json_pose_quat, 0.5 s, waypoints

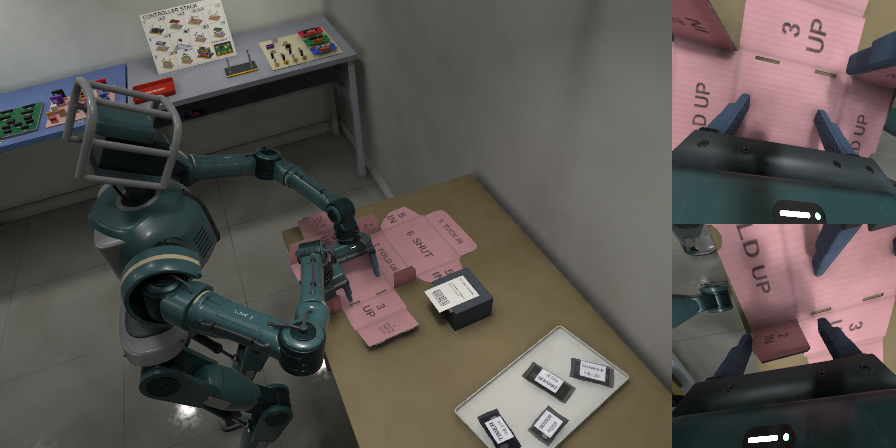R 390 -147 42, 11 1 -99, 99 10 11, 90. L 495 -68 18, 4 -41 -91, -100 -9 0, 90. Base. Camera 274 -1013 1113, 14 73 -67, 95 -29 -12
{"right": {"position": [0.390, -0.147, 0.042], "rotation": [0.037, 0.670, 0.740, 0.042], "gripper": 0.090}, "left": {"position": [0.495, -0.068, 0.018], "rotation": [0.142, 0.722, -0.659, 0.155], "gripper": 0.090}, "base": [0.000, 0.000, 0.000]}

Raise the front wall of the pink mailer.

{"right": {"position": [0.415, -0.145, 0.065], "rotation": [0.037, 0.670, 0.741, 0.041]}, "left": {"position": [0.493, -0.067, 0.002], "rotation": [0.142, 0.724, -0.659, 0.145]}}
